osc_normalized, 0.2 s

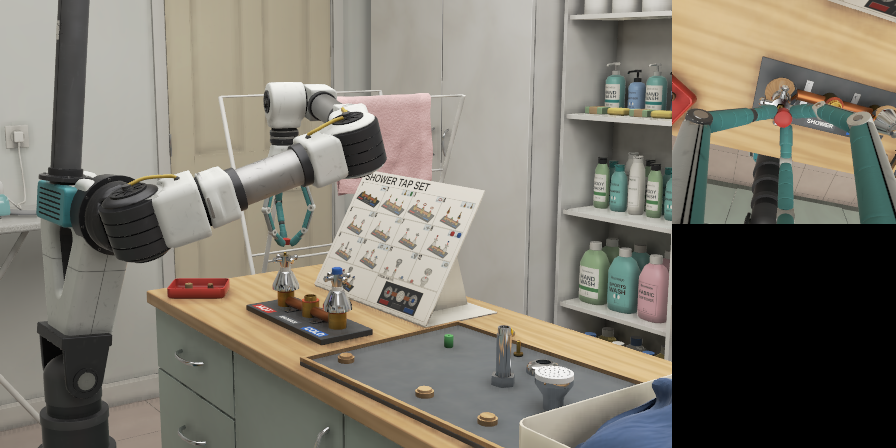R 491 30 1035, 0 0 -100, -31 -95 0, 15, tips 0 -15 198, 11 7 199, -10 9 198. Base. Camera -575 -1607 1430, 58 79 -18, 81 -59 -1

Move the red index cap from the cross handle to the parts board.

[0.005, -0.203, 0.056, 0.000, 0.000, 0.000, 0.99, 0.000, -0.024, 0.009, 0.006, 0.006, 0.000, -0.017, -0.005, 0.004, 0.000, 0.000, 0.000]
